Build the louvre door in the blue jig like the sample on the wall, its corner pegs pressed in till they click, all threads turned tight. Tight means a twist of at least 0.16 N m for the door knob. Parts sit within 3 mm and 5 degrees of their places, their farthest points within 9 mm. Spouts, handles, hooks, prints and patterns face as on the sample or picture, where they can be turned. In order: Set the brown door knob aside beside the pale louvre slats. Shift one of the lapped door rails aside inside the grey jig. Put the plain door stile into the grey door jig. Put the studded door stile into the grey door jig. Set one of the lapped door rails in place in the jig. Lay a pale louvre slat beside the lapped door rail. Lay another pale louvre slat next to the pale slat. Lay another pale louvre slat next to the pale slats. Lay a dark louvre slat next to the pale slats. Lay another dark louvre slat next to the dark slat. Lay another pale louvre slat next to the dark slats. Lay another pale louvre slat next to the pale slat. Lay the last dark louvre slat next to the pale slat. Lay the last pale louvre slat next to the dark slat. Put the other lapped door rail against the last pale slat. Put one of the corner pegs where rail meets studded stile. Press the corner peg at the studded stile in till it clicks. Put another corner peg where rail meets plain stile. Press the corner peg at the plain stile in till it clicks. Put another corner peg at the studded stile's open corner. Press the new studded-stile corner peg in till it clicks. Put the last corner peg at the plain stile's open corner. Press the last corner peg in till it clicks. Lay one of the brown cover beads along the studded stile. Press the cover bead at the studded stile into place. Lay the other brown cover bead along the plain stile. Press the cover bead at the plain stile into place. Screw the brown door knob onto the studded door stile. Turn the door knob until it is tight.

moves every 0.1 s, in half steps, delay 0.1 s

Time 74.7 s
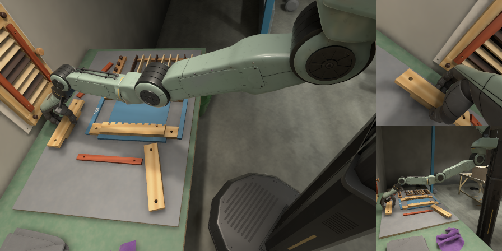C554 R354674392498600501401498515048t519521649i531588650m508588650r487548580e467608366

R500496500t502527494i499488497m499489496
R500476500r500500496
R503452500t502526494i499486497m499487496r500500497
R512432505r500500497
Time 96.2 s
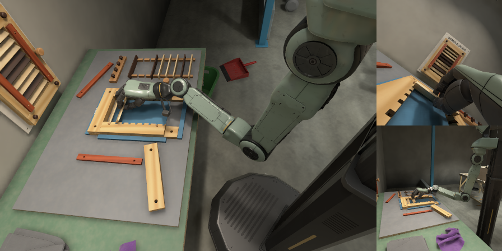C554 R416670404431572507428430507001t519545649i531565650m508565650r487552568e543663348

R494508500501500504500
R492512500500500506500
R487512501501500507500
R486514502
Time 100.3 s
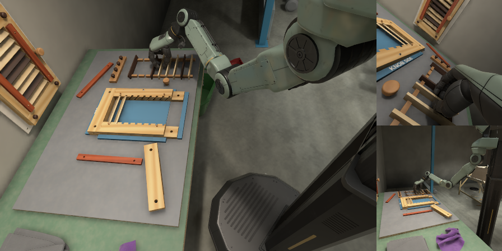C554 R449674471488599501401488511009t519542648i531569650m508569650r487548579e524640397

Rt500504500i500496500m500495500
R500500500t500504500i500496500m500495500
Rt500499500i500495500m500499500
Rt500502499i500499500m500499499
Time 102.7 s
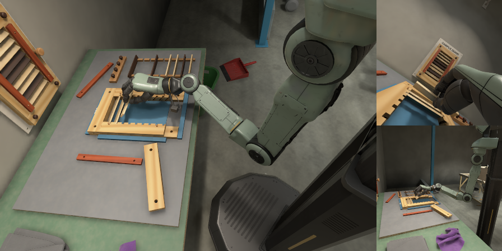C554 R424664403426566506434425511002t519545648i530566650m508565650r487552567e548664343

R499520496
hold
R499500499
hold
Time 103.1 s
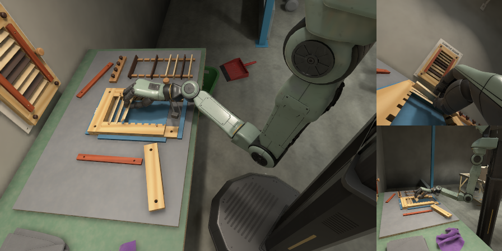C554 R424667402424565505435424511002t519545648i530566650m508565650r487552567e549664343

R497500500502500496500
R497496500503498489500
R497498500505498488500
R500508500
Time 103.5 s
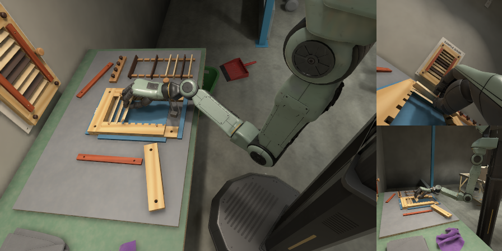C554 R423667402428570506431428509002t519545648i530566650m508565650r487552567e548664344

R501512501
R501508504t500510497m500495498
hold
R500504500504500499500
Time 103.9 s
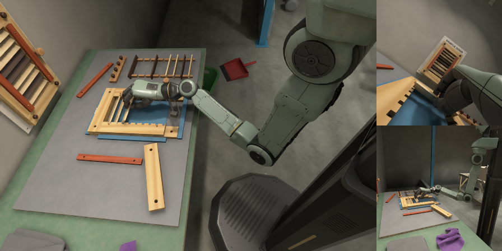C554 R423668403429570506430429508002t519545648i530566650m508565650r487552567e548664344

R500506497507500499500
R502506496507500499500
R500506497
R496508501501502501500
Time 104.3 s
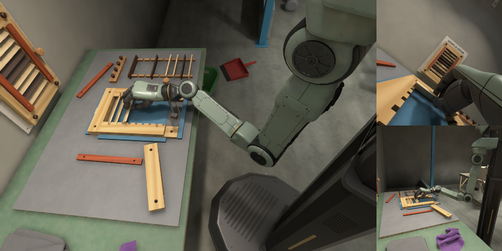C554 R423670402429570509430429505002t519545648i530566650m508565650r487552567e548664343

R493512501501500504500
R489514499501500507500
R487514501501500507500
R486514502
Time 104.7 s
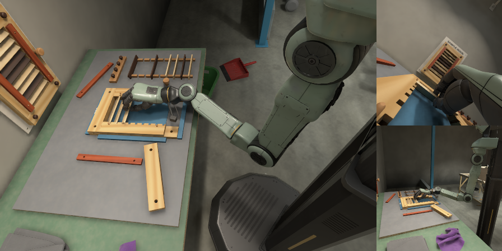C554 R421672403426567510433426505002t519545648i530566650m508565650r487552567e548664344

R489510502
R494504500
hold
hold
hold
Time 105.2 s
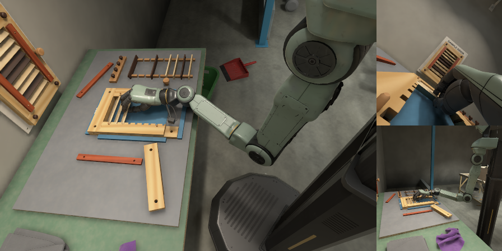C554 R420674403426567510433426505002t519545648i530566650m508565650r487552567e547664344

Rt500505499i500498500m500497499
R501498501t499500500i500499500m500499500
R503496500t500499500i500501500m500501500
R501496499
R501496499t500500499i500502500m500502500
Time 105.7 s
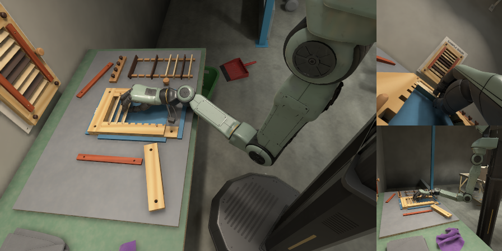C554 R420673403426567510433426505004t519543649i531566650m508566650r487552567e547664344

R503490500t500499500
R508472500t500496500i500504500m500504500
R514454504
R510444532499500490500t500498499
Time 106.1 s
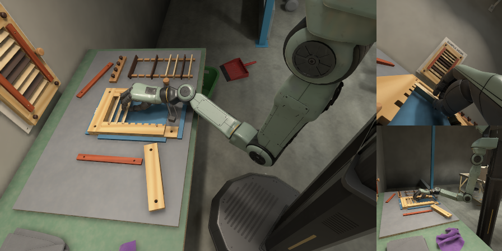C554 R421669403426567510433426505010t519540649i531569650m508569650r487552567e548664344

R503446567497500479500t501500500m500503500r500498505
R493466595495500470500t501501500i500501500r500499506
R486486610495502467500r500499506
R483494612496502466500t500501500r500499506
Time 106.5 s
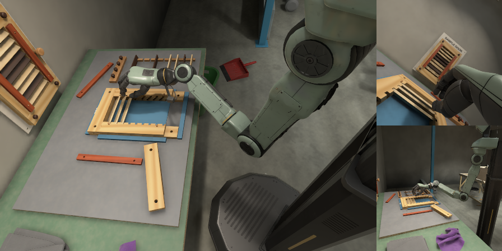C554 R422660418438578508422438507014t519539649i531571650m508572650r487551572e534660360

R481496608496502466500r500498505
R480498604496502466500r500498505
R481500598496502469500
R481500592496500471500
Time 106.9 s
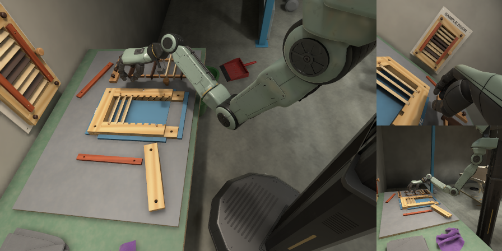C554 R418661442460592505409460509013t519540649i531572650m508573650r487548579e519648381

R483498588497500473500
R484500581499502474500
R486504571500502479500
R488508559501500483500
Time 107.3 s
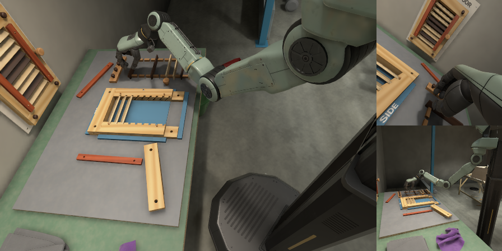C554 R415661461480598502403480510013t519540649i531572650m508573650r487548579e508630398

R489510553501500483500
R489518548499502484500
R491528538501502489500
R493540528500500492500
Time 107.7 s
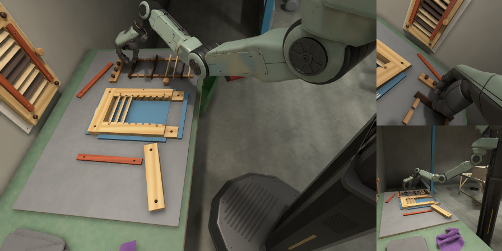C554 R414665472492600500401492511013t519540649i531572650m508573650r487548579e501615407

R496544517
R498544507
R500534500
R499514499
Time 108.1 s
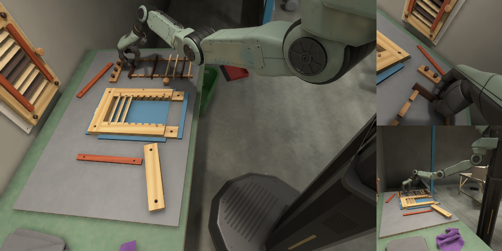C554 R413674475495600500401495511013t519540649i531572650m508573650r487548579e499610409

hold
hold
hold
hold
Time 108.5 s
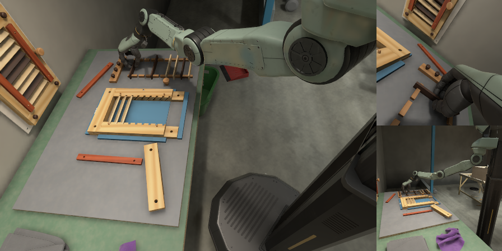C554 R413675475495600501401495511013t519540649i531572650m508573650r487548579e499610409

hold
Rm500498500
Rt500504500i500496500m500495500
Rt500505500i500495500m500494500
Ri500495500m500494499
Rt500504500i500495500m500494500
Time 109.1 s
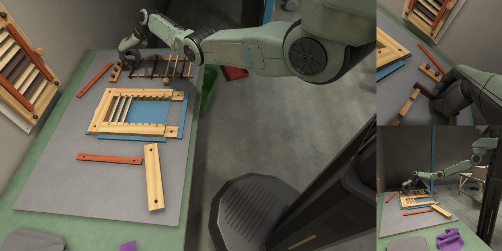C554 R413675475495600501401495511005t520543649i531568650m508568650r487548579e499610409

Rt500499500i500495500m500499500
Rt500502499i500499499m500499499
R500500500t501507498i499499499m499498498r500500499
Rt501512496i499498498m499496497r500500496
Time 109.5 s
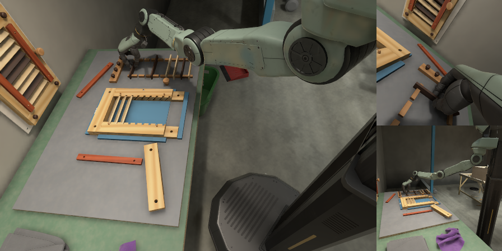C554 R413675475495600501401495511004t519543649i531565650m508566650r487548579e499610409

Ri499496499m499495498
Ri499495498m500495498r500500496
R500480500r500500497
R500456500r500500497
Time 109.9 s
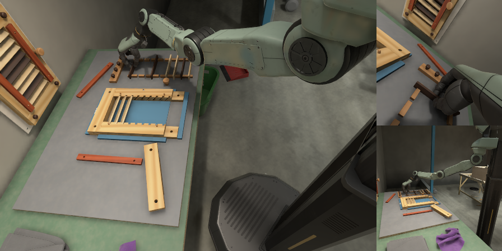C554 R413674475495600501401495511002t519545648i531566650m508566650r487548575e499611409

R502452490500500503500r500501497
R507464475500500506500r500501497
R509474465500500508500
R509474465501500510500r500501497
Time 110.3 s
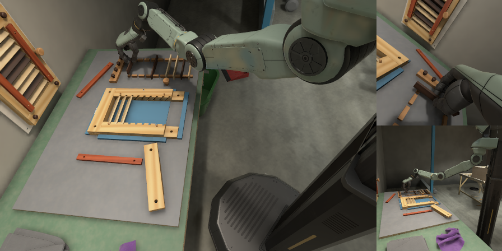C554 R414665472491600501401491511002t520545648i531566650m508566650r487549571e503620405

R510474464501500510500
R513482451499500514500
R515492438499500517500r500502498
R519498432499500517500
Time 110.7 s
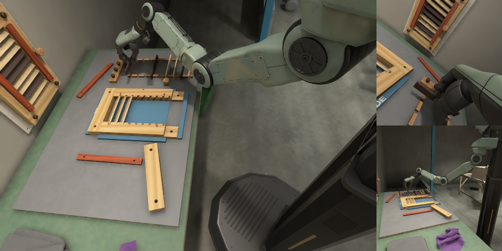C554 R416660462482598502402482511002t520545648i531566650m508566650r487550569e509633396

R521498425499500520500
R523500412499500525500
R525500405500500527500
R527500401500500530500
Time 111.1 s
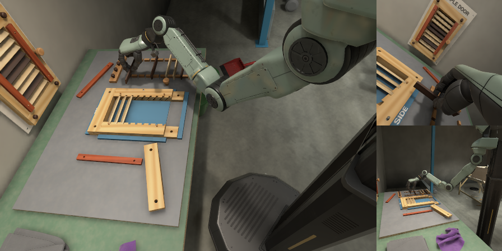C554 R420659445465594503407465511002t520545648i531566650m508566650r487552567e521649380

R527500398500500530500
R527502395500500530500
R527502395500500530500
R528512397500500530500
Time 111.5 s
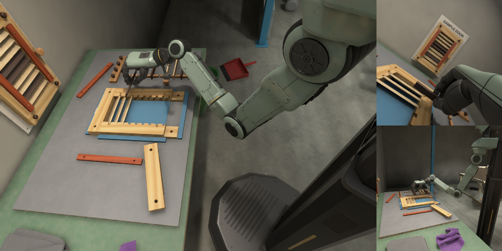C554 R425658422446584504417445511002t520545648i531566650m508566650r487552567e536661358

R525524397500500530500
R520534418500500524500
R512544454499500514500
R505542482498500507500
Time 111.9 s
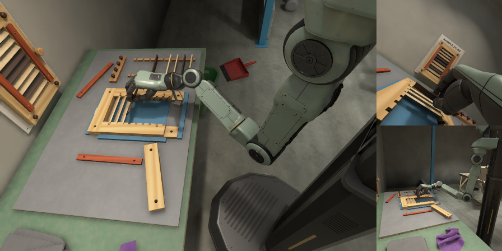C554 R430663403431572505429431511002t520545648i531566650m508566650r487552567e551664342

hold
hold
R500500500
hold
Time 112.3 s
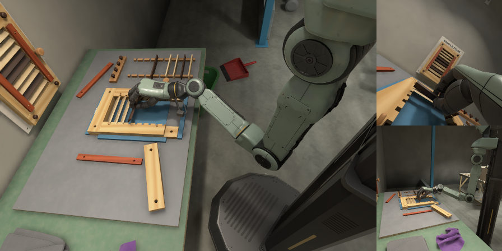C554 R430667402429571505430429512002t520545648i531566650m508566650r487552567e552664341

R500504500
R497512500501498499500
R497512500504498499500
R499506501
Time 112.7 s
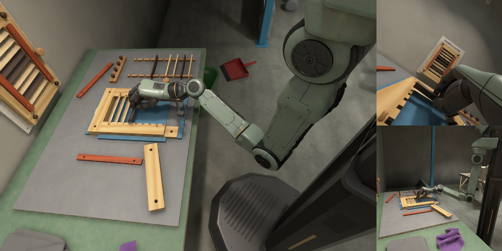C554 R430669402430571505430430510002t520545648i531566650m508566650r487552567e552664341

R501504501
R500504500503500500500
R501504499506500500500
R500506497507500499500
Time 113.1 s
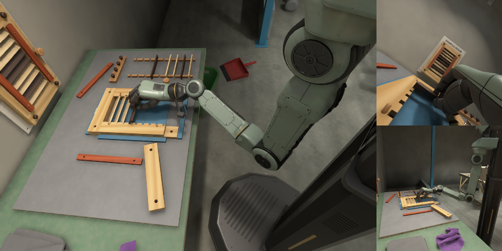C554 R430670402430571506430429508002t520545648i531566650m508566650r487552567e552665340

R499506499
R496508498501500501500
R492512500501500504500
R489514499501500507500
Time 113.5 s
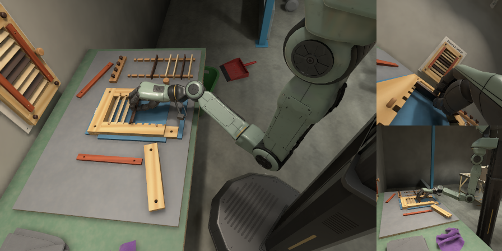C554 R429671402429570508430429506002t519545648i530566650m508566650r487552567e552665340

R487514501501500507500
R487512501
R490510501
hold
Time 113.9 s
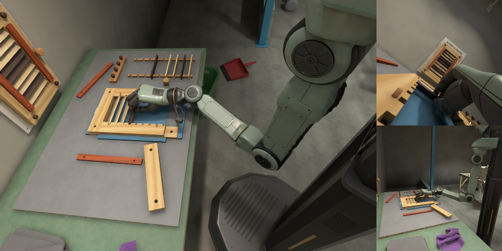C554 R426674402427567509433426506002t519545648i530566650m508566650r487552567e551664341

hold
hold
Rt500504499i500498500m500497499
R500498500t499500500i500499500m500499500
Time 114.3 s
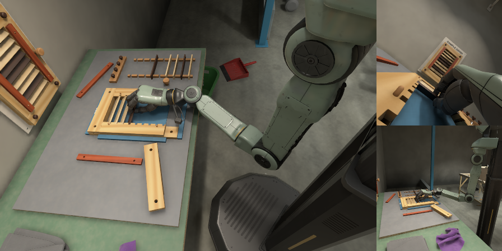C554 R426674402427567509433426506002t519545648i531566650m508566650r487552567e551664341

R500496500t500499500i500501500m500501500
R500496500
R503496500t500500499i500502500m500502500
R503490500t500499500m500502500
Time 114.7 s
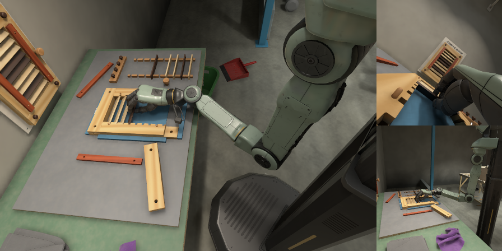C554 R426673402427567509433426506005t519543648i531567650m508567650r487552567e551664341

R510468499t500497500i500503500m500503500
R517446507500500497500
R523440541499500487500
R525446579497500476500i500502500m500503500r500498505
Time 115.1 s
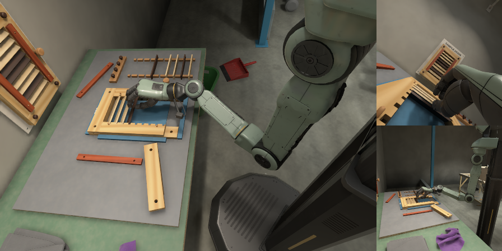C554 R430664405429570509430429506011t519540648i531570650m508570650r487552567e550664343

R521468607495500467500t500501500r500498506
R513488620495502461500r500499506
R511496620495502461500i500501500r500499507
R511498614496500463500t500499500r500499506
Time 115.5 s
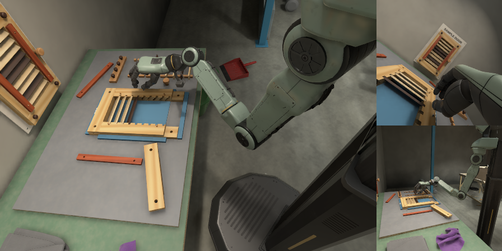C554 R434660430450587506414450509012t519541648i531571650m508572650r487550574e535659364

R511500611498500464500t500499500r500499505
R510500610496502466500
R508500605496502466500
R507504601498502467500
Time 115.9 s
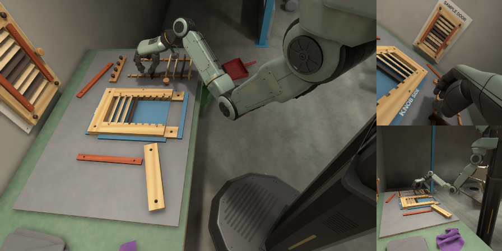C554 R438661454475597502404475510013t519540648i531572650m508572650r487549579e524646387

R506512591497502470500
R506530575500500476500
R505546560500500482500
R502556533
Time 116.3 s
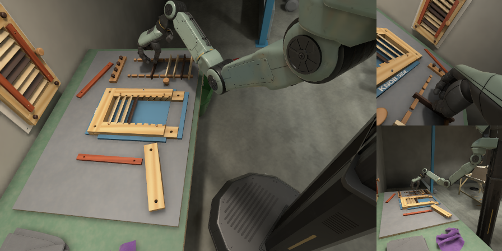C554 R440668471494600499401494511013t519540648i531572650m508572650r487549579e517633401

R500552508503500497500
R500534497
hold
hold
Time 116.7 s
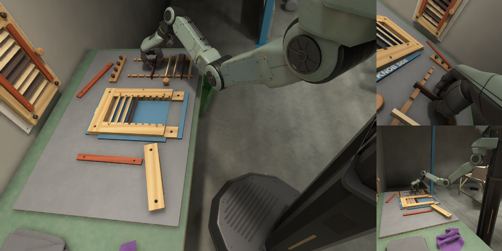C554 R440675472495600500401495511013t519540648i531572650m508572650r487549579e517633401

Rt500501500i500499500m500498500
Rt500504500i500496500m500495500
R499500499m500494500
Rt500504500i500495500m500494500
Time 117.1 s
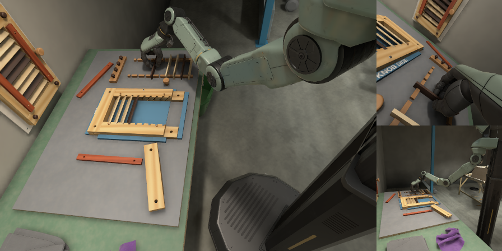C554 R440675472495600501401495511007t519543648i531569650m508568650r487549579e517633401

Rt500504500i500495500m500494500
Rt500499500i500495500m500499499
Rt500501500i500498500m500498499
Rt501505498i499499499m499497498r500500499
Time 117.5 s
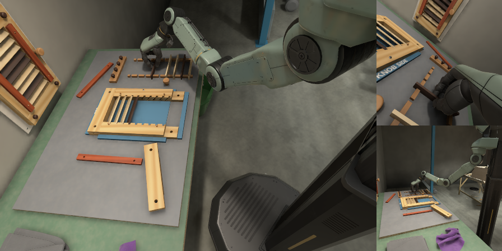C554 R440675472495600501401495511004t519542649i531565650m509565650r487549579e517633401

Rt501510497i499498498m499495498r500500496
Rt501512496i499497498m499495498
R500496500t501510497r500500496
R500476500i499496499r500500497
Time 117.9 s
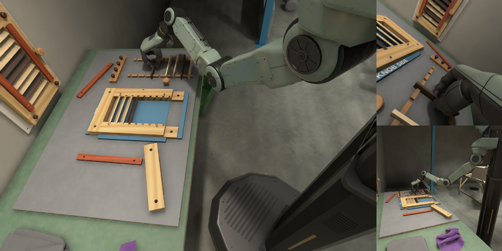C554 R440675472495600501401495511002t519545648i531566649m508565650r487549575e517633401

R499452496m500494498r500500497
R500440473500502508500r500500497
R500442446501502516500r500501497
R501458424500500521500
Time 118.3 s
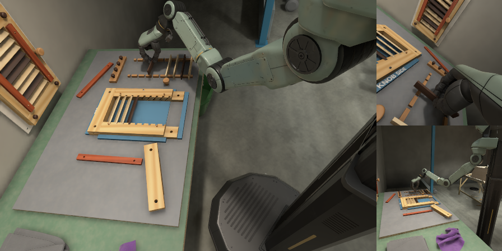C554 R440663467489599502401489512002t519544648i530566650m508564650r487549571e519637397

R501478408500500527500r500501497
R501494400500500530500
R500498392501500531500
R499500388500500533500r500501498
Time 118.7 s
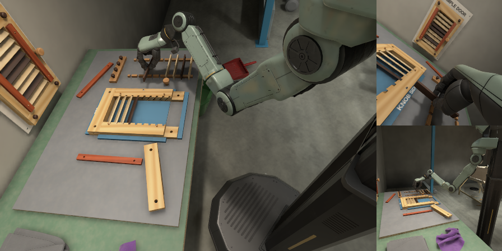C554 R439659446468595503406468512002t519544648i530566650m508564650r487550569e528652380

R498502384500500535500
R499502385500500535500
R501502384501498534500
R499508385501500534500
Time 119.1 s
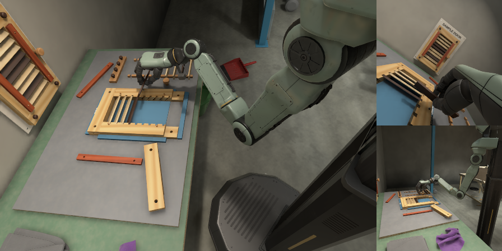C554 R438659420445584504417445511002t519544648i530566650m508564650r487551567e541662356

R497520389500500533500
R498532408498500528500
R500544446499500517500
R501542477500500508500
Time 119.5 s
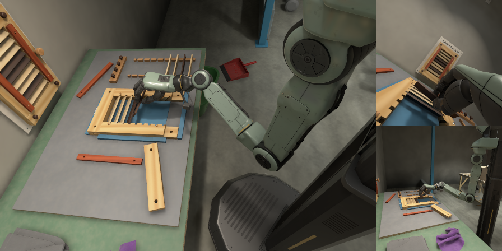C554 R437664402431572505429430511002t520544648i530566650m508564650r487551567e554665338

R500524494
hold
hold
R500498500503494500500
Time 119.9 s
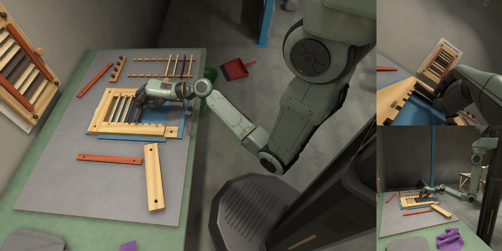C554 R437667401429570505430429511002t519544648i530566650m508564650r487551567e555665337

R497498500507492502500
R497504500506494500500
R501512499
R501510501
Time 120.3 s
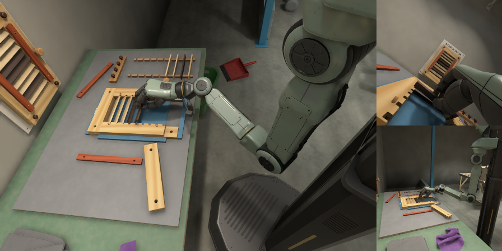C554 R437668401429570504430429506002t520544648i530566650m508564650r487551567e554665338

R501504504t499509497
R500504503503500500500
R500506500504500499500
R502506496506500500500
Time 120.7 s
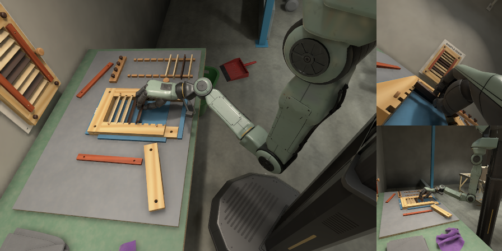C554 R437669401429570505430429505002t519544648i530566650m508564650r487551567e555665338

R502504496506500500500
R499508499504500502500
R493510501503500503500
R490512501500500506500
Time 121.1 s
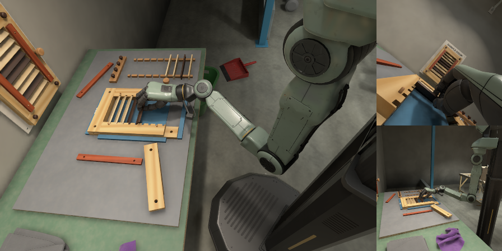C554 R436671401428569508431428502002t519544648i530566650m508564650r487551567e555665337

R487514501501500507500
R487514501
R487512501
R493506501
